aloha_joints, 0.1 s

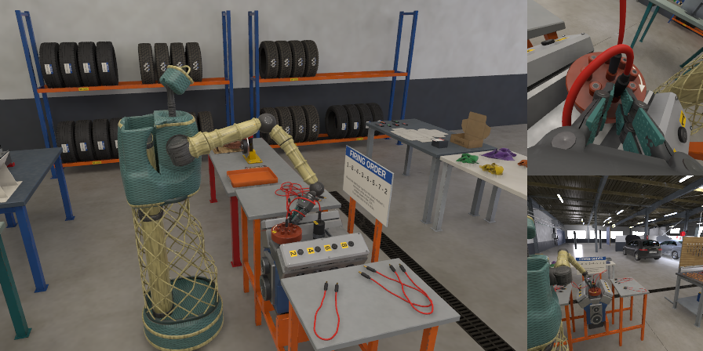R joints 106 -9 -32 83 4 -71 137, 648 -466 91, -71 -31 -63, -41 91 2, 15. Torso joints 825. Base. Camera -29 -2282 1128, 25 90 -37, 96 -27 -1
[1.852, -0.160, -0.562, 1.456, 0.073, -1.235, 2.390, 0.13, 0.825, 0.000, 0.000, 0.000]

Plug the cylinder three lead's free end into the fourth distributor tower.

[1.839, -0.158, -0.563, 1.440, 0.067, -1.226, 2.387, 0.00, 0.825, 0.000, 0.000, 0.000]
